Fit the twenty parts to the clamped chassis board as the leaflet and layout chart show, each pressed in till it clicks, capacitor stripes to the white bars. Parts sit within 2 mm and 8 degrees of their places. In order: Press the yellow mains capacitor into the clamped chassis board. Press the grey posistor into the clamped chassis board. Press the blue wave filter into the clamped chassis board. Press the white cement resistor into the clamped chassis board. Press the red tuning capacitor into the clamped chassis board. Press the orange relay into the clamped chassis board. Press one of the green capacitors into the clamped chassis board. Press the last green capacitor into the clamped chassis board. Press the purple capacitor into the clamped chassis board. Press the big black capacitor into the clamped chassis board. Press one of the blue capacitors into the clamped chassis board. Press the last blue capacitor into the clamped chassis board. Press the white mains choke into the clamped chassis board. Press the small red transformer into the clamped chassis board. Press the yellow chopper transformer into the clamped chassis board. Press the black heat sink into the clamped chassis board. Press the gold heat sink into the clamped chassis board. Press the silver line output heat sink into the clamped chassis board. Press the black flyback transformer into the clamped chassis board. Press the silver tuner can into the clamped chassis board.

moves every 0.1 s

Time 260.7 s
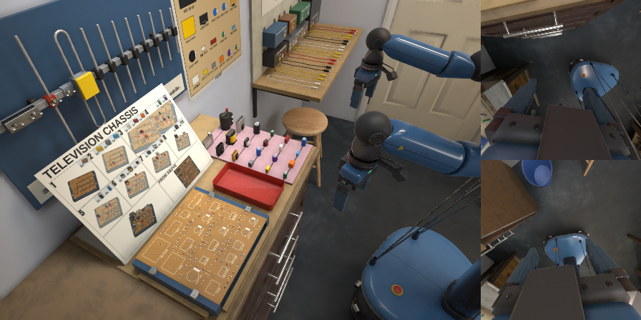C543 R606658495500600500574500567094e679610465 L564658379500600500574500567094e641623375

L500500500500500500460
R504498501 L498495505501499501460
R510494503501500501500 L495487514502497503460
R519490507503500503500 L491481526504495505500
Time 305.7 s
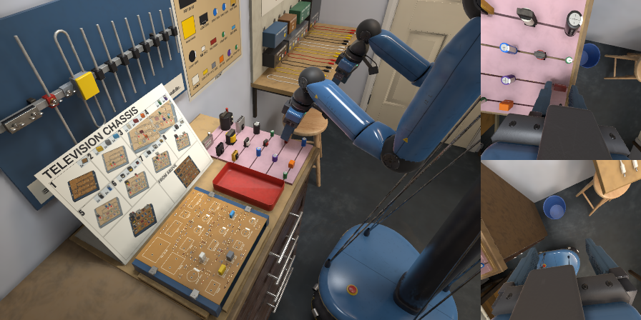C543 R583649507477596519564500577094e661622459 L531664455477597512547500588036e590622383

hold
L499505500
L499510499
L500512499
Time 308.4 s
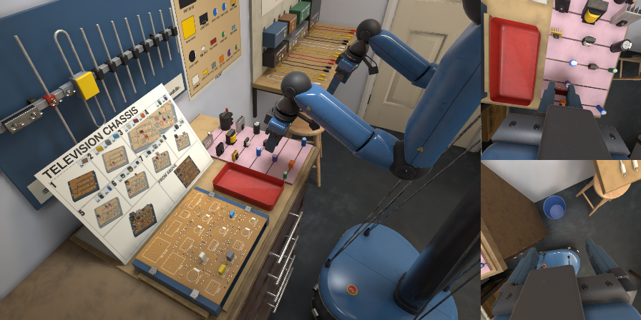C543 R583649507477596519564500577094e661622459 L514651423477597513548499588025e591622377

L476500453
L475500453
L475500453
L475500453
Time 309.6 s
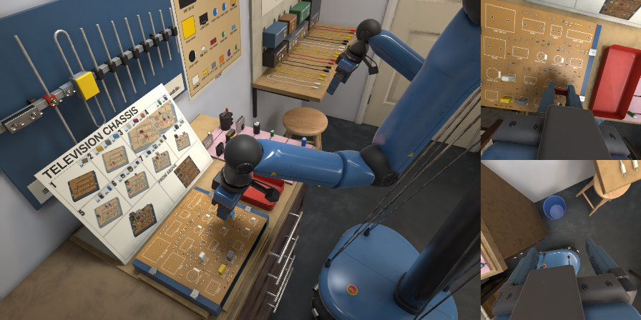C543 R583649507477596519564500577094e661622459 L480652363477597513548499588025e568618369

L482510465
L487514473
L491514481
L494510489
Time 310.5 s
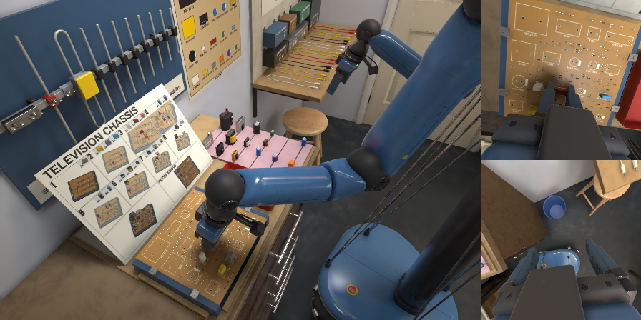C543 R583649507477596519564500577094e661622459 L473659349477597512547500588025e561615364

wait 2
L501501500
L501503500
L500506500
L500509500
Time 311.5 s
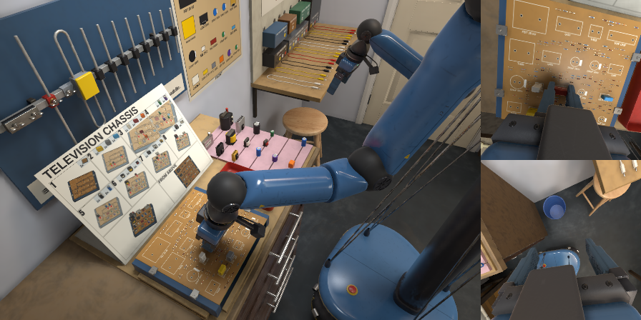C543 R584649508477595519564500577094e661622459 L473661349476596512547500588025e562615364

L500504500
L500500500
L501499500
hold
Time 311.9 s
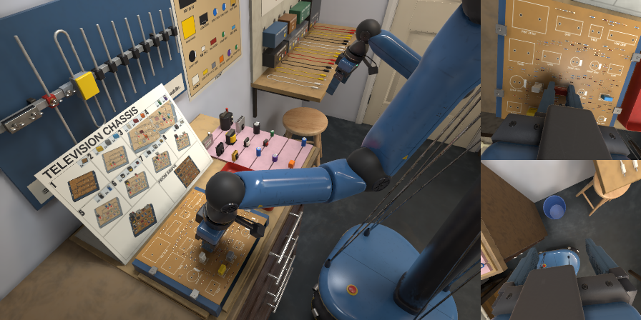C543 R583649507477596519564500577094e661623459 L473661349477597512547500588025e562616364

hold
hold
hold
L500499500500500499510
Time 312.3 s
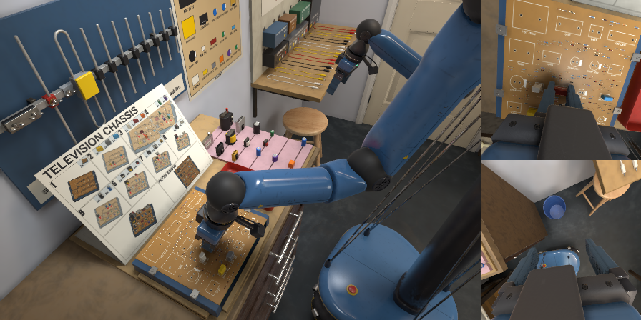C543 R583649507477596519564500577094e661623459 L473661349477597512547500588025e562616364

L500499500500500499508
hold
hold
hold
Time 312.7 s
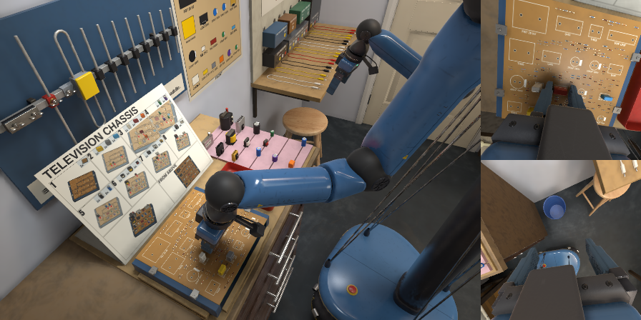C543 R584649507477596519564500577094e661622459 L473660349478597512547500588033e561615364

L500496500
L500492500
L500487500
L501485501
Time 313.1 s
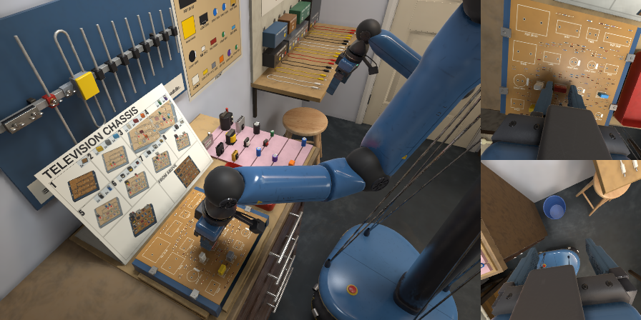C543 R583649507477596519564500577094e661622459 L473657349478597512547500588033e561615364

L504487506
L508491511
L515495520
L521498528
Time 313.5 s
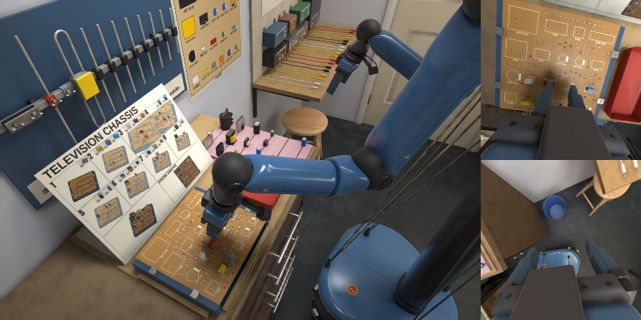C543 R583649507477596519564500577094e661622459 L476653354478597512547500588033e564617366

L526500534
L529500539
L530500541
L530500541
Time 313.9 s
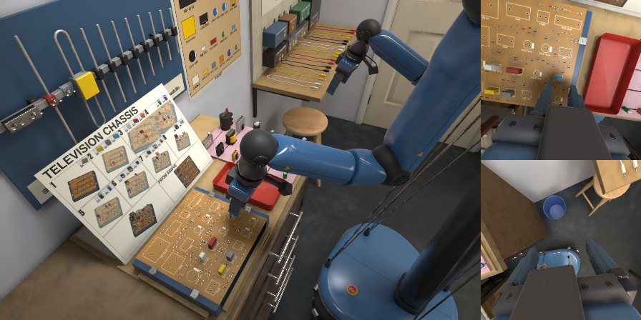C543 R584649507477596519564500577094e661622459 L491653372477597512547500588033e578621372

L530500541
L530500540
L530500541
L530501541
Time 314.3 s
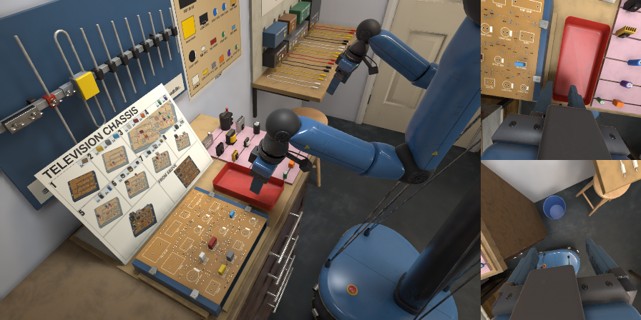C543 R583649507477596519564500577094e661622459 L505653390477597512547500588033e591623375

L530501541
L530501541
L530503541
L529507541
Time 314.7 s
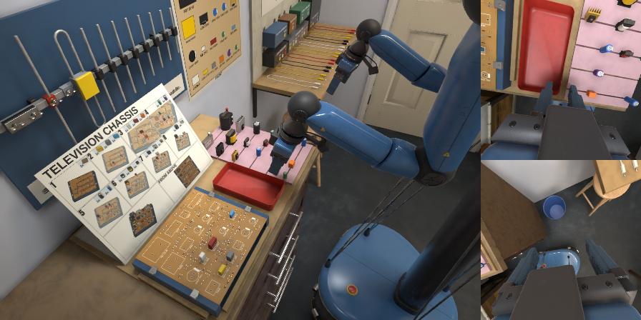C543 R584649507477596519564500577094e661622459 L517654405477597512547500588033e601622372

L527512538
L525516534
L520517528
L515516521
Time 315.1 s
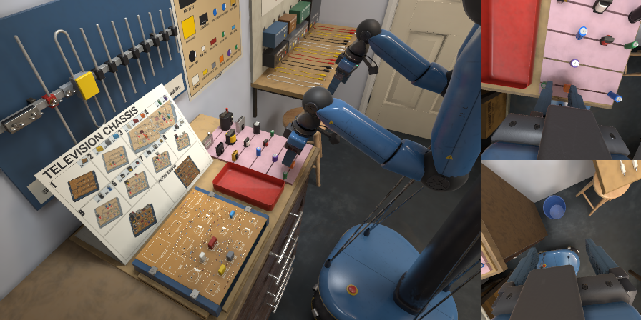C543 R584649507477596519564500577094e661622459 L528660419477597512547500588033e605622368

L509512514
L505508508
hold
hold
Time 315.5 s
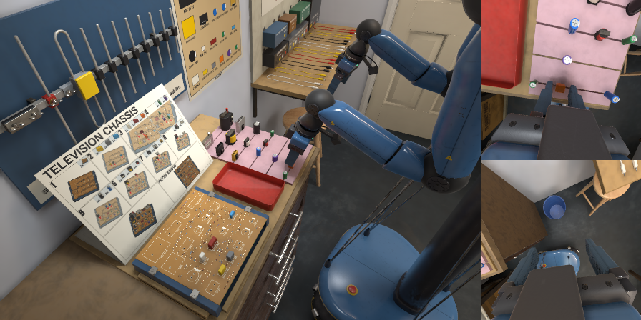C543 R583649507477596519564500577094e661622459 L531663423478597512547500588033e605622367

L500500500
hold
L500501500
L500505500
L500510500
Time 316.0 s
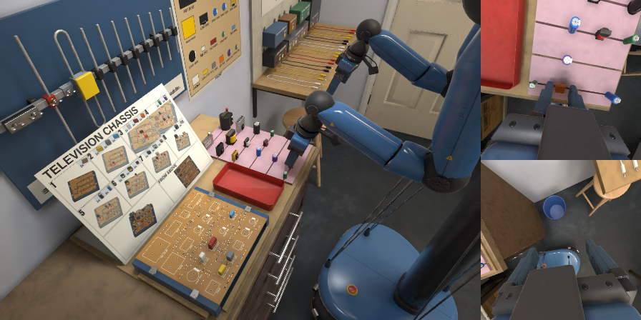C543 R584649507477596519564500577094e661622459 L531665423478597512547500588033e605622367

L500512500
L500511499
L500506499
hold
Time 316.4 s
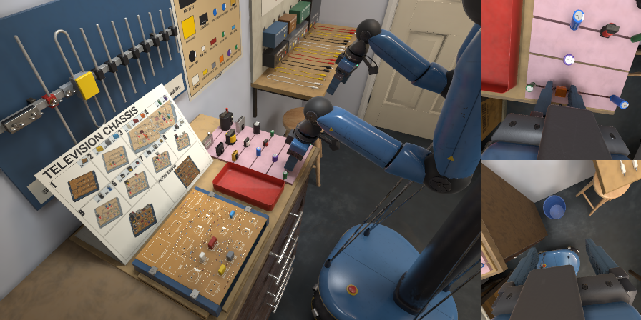C543 R584649507477596519564500577094e661622459 L531669423478597512547500588033e606622366

hold
L500500500500500500467
hold
hold
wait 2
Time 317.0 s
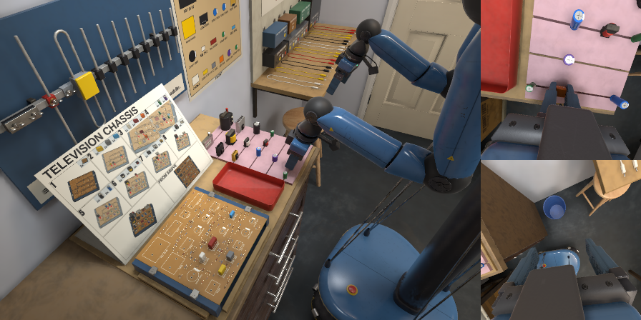C543 R583649507477596519564500577094e661622459 L531669423478597512547500588019e606622366

hold
L501498500
L501492500
L500485499
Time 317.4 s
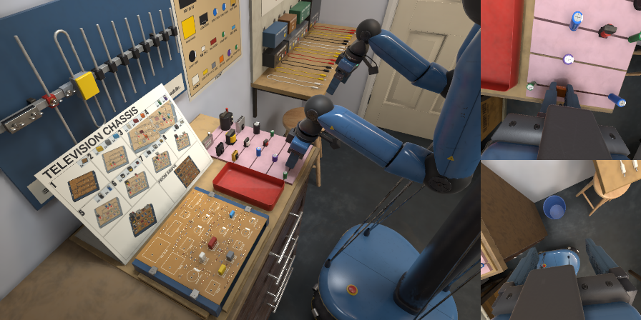C543 R583649507477596519564500577094e661622459 L531668423478597512547500588019e606622366

L496478494
L493473488
L488476478
L484483469
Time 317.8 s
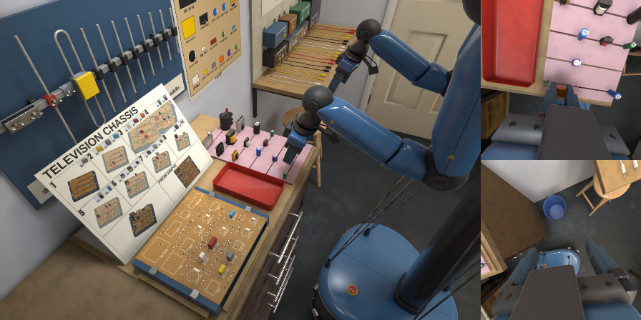C543 R584649507477596519564500577094e661622459 L528657418478597513547499588019e605622368

L479491461
L476497456
L475500454
L475500453
